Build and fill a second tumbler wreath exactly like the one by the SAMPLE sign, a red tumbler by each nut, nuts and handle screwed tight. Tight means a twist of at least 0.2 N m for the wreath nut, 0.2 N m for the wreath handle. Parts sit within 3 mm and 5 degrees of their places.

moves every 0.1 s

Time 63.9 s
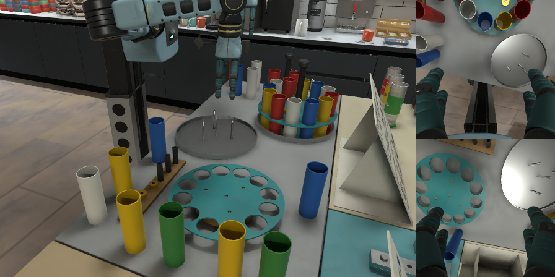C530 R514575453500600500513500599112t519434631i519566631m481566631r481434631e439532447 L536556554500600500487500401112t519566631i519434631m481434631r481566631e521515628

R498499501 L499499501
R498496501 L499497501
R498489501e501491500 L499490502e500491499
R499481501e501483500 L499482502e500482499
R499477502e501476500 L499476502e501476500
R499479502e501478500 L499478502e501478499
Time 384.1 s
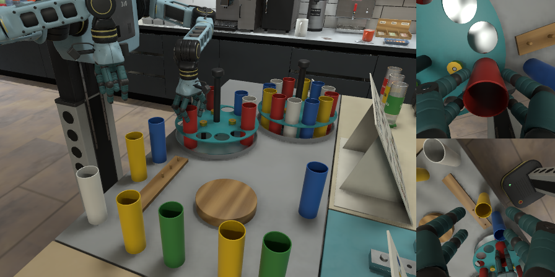C530 R438577441499600500447500585054t518465631i519535631m481535631r481465631e367536419 L485617492500600500432500427040t519529630i519472630m481472630r481528631e494552568

R538545553500488499500e561534488 Lt500507501i500493501m500493501r500507501
R538546553500488499500e564537494
R536543551500489499500e563538501 Lr500501500
R533539546500491499500
R527532539500493499500 L500493501
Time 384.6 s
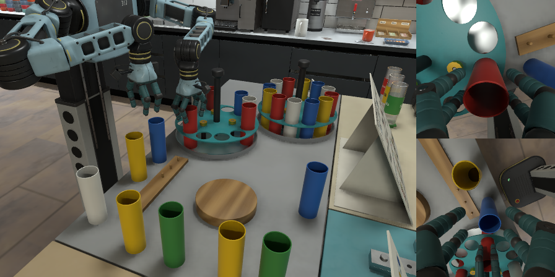C530 R455597464499600500433499574054t518465631i519535631m481535631r481465631e393550417 L485617492500600500432500427055t519536631i519465631m481465631r481535631e494552568

R520525530500495499500 L500482501
R513517521 L499467501
R507509511500498499500 L499456502
L499445504
L500436509501501500500
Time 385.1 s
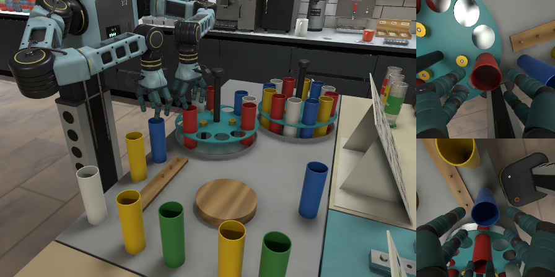C530 R459602470499600500430500572054t518465631i519535631m481535631r481465631e403557420 L485601493501600499432500427055t519536631i519465631m481465631r481535631e496546569

L502429515501502500500
L503426522501503500500
L505436534500504501500
L507453550501506501500
L510472565501507501500e512486559
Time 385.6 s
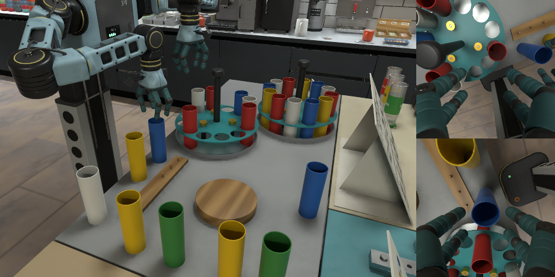C530 R459602470500600500430500572054t518465631i519535631m481535631r481465631e403557420 L487577502501600499429500430055t519536631i519465631m481465631r481535631e499534578

L512484574501507500500e509490569
L512491578501506500500e504496576
L512493579501505501500e497501576
L512494580502504501500e490504577
L512494579e482502578
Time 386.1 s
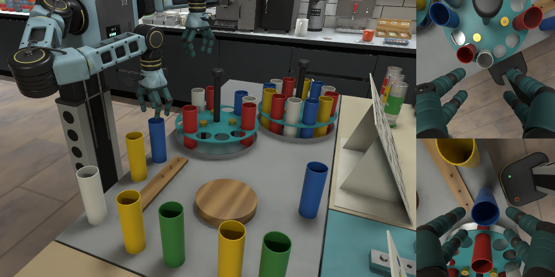C530 R459602470500600500430500572054t518465631i519535631m481535631r481465631e403556420 L492572536501600498422499437055t519536631i519465631m481465631r481535631e499532608

L512494579e474502576
L512494579502499501500
L511494579502498501500
L511494579501496500500
L511494579501494500500
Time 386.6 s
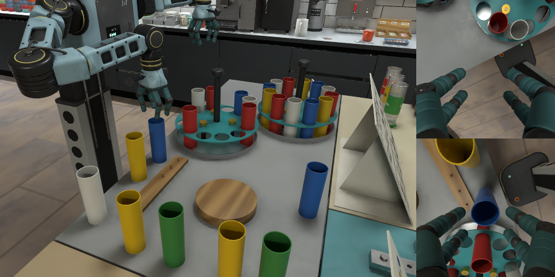C530 R459602470500600500430500572054t518465631i519535631m481535631r481465631e403557420 L496569565500600499423499436055t519536631i519465631m481465631r481535631e484534639

L512494579501493500500
L511494575502493501500
L509495567502493501500
L507496556502494500500
L506497543501495500500
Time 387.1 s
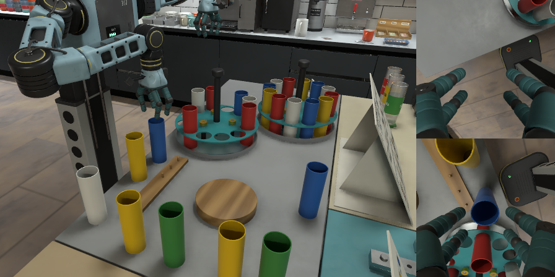C530 R459602471500600500430500572054t518465631i519535631m481535631r481465631e403557420 L500567597500600499430499428055t519536631i519465631m481465631r481535631e460535657

L504497530
L502498516501498500500
hold
hold
hold
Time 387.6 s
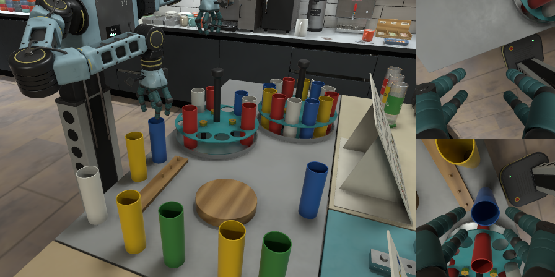C530 R460602471500600500430500572054t518465631i519535631m481535631r481465631e403557420 L501567602500600500432500427055t519536631i519465631m481465631r481535631e455535659

hold
hold
hold
L498500499
hold
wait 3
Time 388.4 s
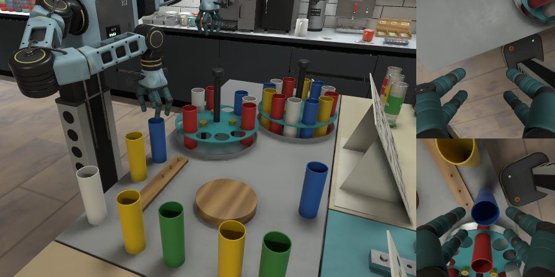C530 R459602471500600500430500572054t518465631i519535631m481535631r481465631e403557420 L500567602500600500432500427055t519536631i519465631m481465631r481535631e455535659

R499510500
R499520499
R499523499
R499521499
R498522500
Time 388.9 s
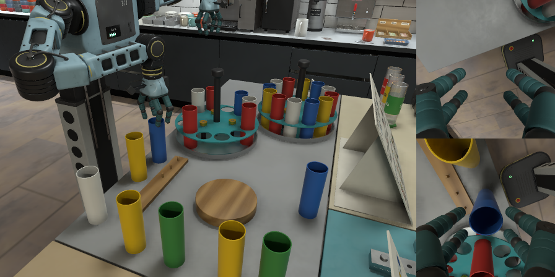C530 R460610470499600500430500572054t518465631i519535631m481535631r481465631e402559421 L500567602500600500432500427055t519536631i519465631m481465631r481535631e455535659

R498525500
R498524500
R499518500
R499511500
hold
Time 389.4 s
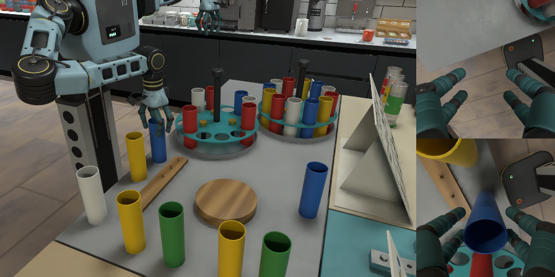C530 R459618470499600500430500572054t518465631i519535631m481535631r481465631e401561422 L500567602500600500432500427055t519536631i519465631m481465631r481535631e455535659

R499501500
hold
hold
Rt500512500i500488500m500488500r500512500
Rt500507499i500489499m500489499r500511499
Rt500503500i500497500m500496500r500503500
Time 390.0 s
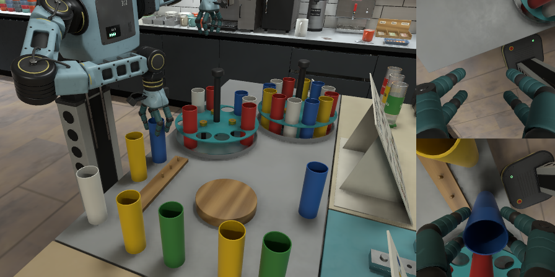C530 R459618470500600500430500572038t518472631i519527631m481527631r481473631e401562422 L500567602500600500432500427055t519536631i519465631m481465631r481535631e455535659

Rt500504500i500495500m500495500r500505500
Rt500511497i500485496m500485496r500515496
Rt500522493i500469488m500469488r500531488
Rt500523491i500466485m500466484r500534485
Rt500515495i500475490m500475490r500525490
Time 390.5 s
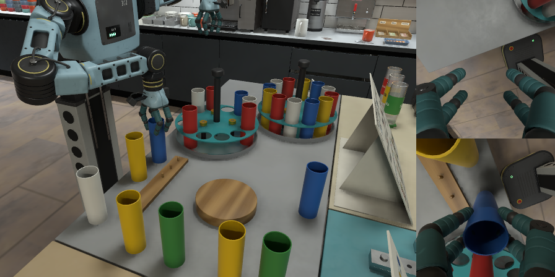C530 R459618470500600500430500572031t519477630i519524630m481523630r481476630e401562422 L500567602500600500432500427055t519536631i519465631m481465631r481535631e455535659

R499493500t500512497i500479493m500479493r500521493
R499480500t500510498i500481494m500481494r500519494
R502463505t499509497i500482494m500482494r500518494
R505448514501499499500t499509498i500483495m500483495r500517495
R509438522t499510497i500482494m500482494r500519494
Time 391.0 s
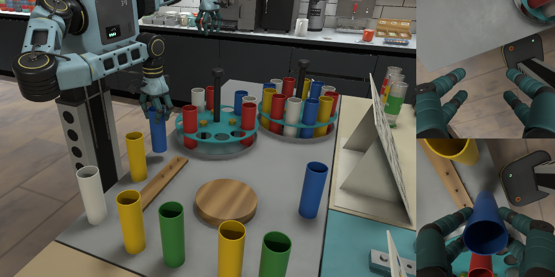C530 R460606473500600500430500571032t519476630i519524630m481524631r481476631e403559421 L500567602500600500432500427055t519536631i519465631m481465631r481535631e455535659

R511433526500498500500t500511497i500480493m500480493r500520493e541479506
R511431528t500513496i500478492m500478492r500522492e545465506
R511431528500498501500m500479492e544451507
R513437533t499512496i500479492e543446511
R516448541e544444519 Le502502500
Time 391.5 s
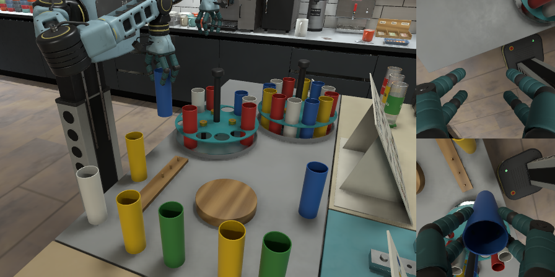C530 R465581483500600500429500570031t519477630i519524630m481523630r481476631e420545424 L500567602500600500432500427055t519536631i519465631m481465631r481535631e455535659

R521463551500499500500e548452529
R525477560e551464539
R528489565501500500500
R529498568501502500500
R526505562
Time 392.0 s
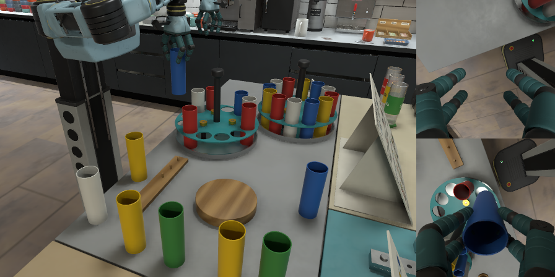C530 R475571507499600500428500570031t519476630i519524630m481523630r481476631e440531441 L501567602500600500432500427055t519536631i519465631m481465631r481535631e455535659

R521513552501503499500
R513520535
R506526519
R502534507
R500546501
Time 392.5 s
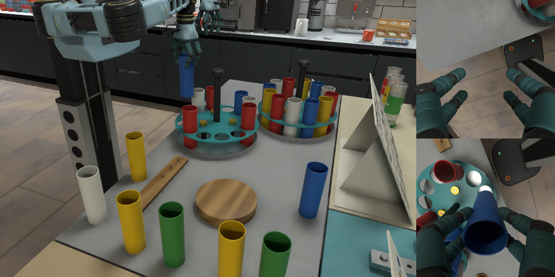C530 R481579522499600500430500572031t519476630i519524630m481523630r481476631e449533453 L500567602500600500432500427055t519536631i519465631m481465631r481535631e455535659

R499550499
R498546500
R498536500
R498525500
R498515499
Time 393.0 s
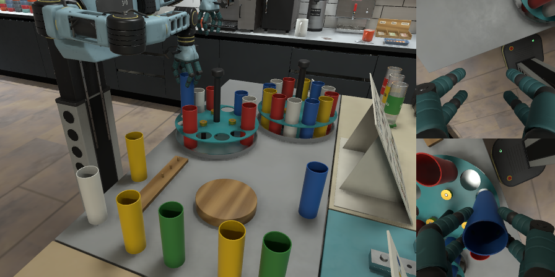C530 R481597522500600500430500572031t519476630i519524630m481523630r481476631e448541453 L501567602500600500432500427055t519536631i519465631m481465631r481535631e455535659

hold
hold
R499500500
hold
hold
R499502499
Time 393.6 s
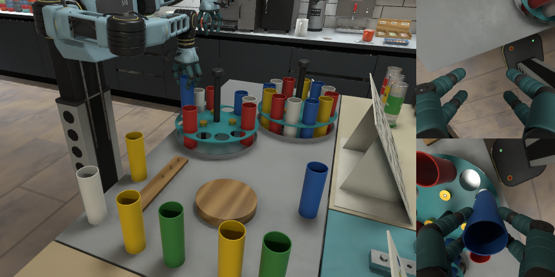C530 R481599522500600500430500572031t519476630i519524630m481523630r481476631e448542453 L500567602500600500432500427055t519536631i519465631m481465631r481535631e455535659

R499505499
R499508499
R499510499
R499517500
R498526500
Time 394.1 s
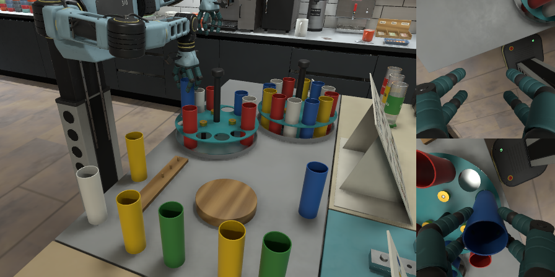C530 R481602522500600500430500572031t519476630i519524630m481523630r481476631e448544453 L500567602500600500432500427055t519536631i519465631m481465631r481535631e455535659

R498534499
R499535499
R498529499i501479492m501479492r501523491
R498521500500500499500
R498512500
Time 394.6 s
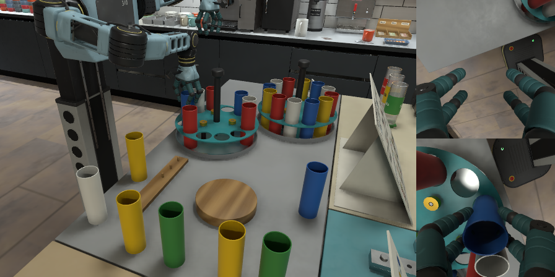C530 R481614522499600500430500572031t519476630i519524630m481523630r481476630e448550454 L501567602500600500432500427055t519536631i519465631m481465631r481535631e455535659

Ri501478492m501479492r501522492
hold
R499500499
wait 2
Rt500506499i501489497m501489497r501512497
Rt500499500i500499500m500499500r500499500
Rt500498500i500502500m500502500r500498500
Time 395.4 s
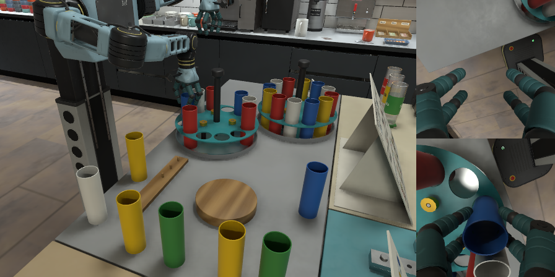C530 R481616522500600500430500572034t519475630i519525630m481525631r481474631e448550454 L500567602500600500432500427055t519536631i519465631m481465631r481535631e455535659

Rt500496500i500504500m500504500r500496500
Rt500491500i500509500m500510500r500492500
Rt500490500i500510500m500511500r500491500
Rt500494500i500507500m500507500r500494500
hold
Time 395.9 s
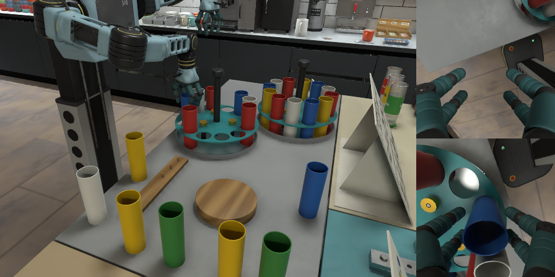C530 R481617522500600500430500572053t519465630i519534631m481535631r481466631e448551454 L500567602500600500432500427055t519536631i519465631m481465631r481535631e455535659

R498493500t500500501
R499481499
R499467499
R499456499
R493454489500494500500i500500501
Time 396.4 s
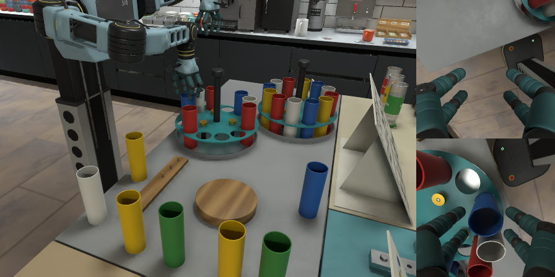C530 R481606522501600500430500572054t519465631i519535631m481535631r481466631e448547453 L501567602500600500432500427055t519536631i519465631m481465631r481535631e455535659

R484459469500484500500
R475470448500474500500
R469483434500468501500
R466492428499466501500
R465499426499466501500
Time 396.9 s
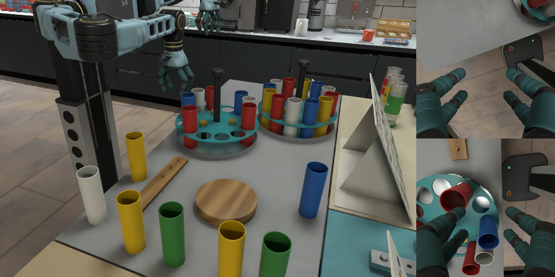C530 R472596499501600501409501541054t519465631i519535631m481535631r481465631e435541435 L500567602500600500432500427055t519536631i519465631m481465631r481535631e455535659

R465501426499467501500
R465503426499469501500
R464503426499470501500
R464504426499472500500
R464504426499473500500
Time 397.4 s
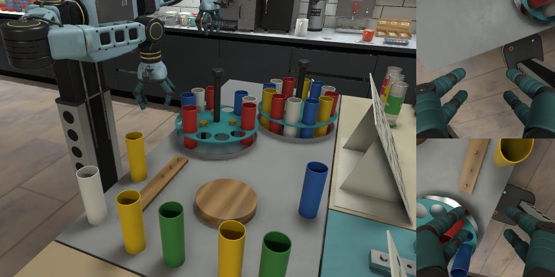C530 R459597469501600501400501499054t519465631i519535631m481535631r481465631e404540418 L500567602500600500432500427055t519536631i519465631m481465631r481535631e455535659

R465504426499474500500
R465504426499475501500
R465505426499476501500
R465506426499476501500
R464506426498476500500
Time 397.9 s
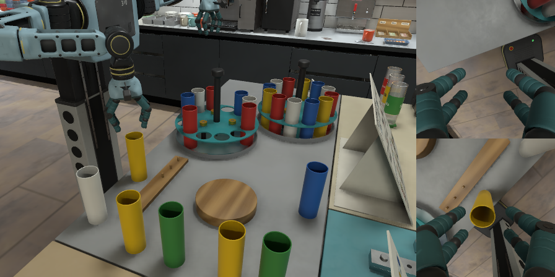C530 R446599438500600501407501464054t519465631i519535631m481535631r481465631e374539417 L500567602500600500432500427055t519536631i519465631m481465631r481535631e455535659

R464506426498476500500
R464506426498476500500
R466505430499477500500
R469505436499479500500e481500509 Le501500501
R475505447499483500500e488501505
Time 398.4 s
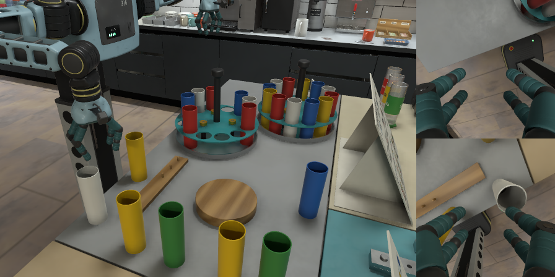C530 R434601412501600501421501438054t519465631i519535631m481535631r481465631e359537422 L500567602500600500432500427055t519536631i519465631m481465631r481535631e455535659

R480504459499487500500e493502503
R486503473499491501500e496501502
R491501485
hold
R498500499499499500500
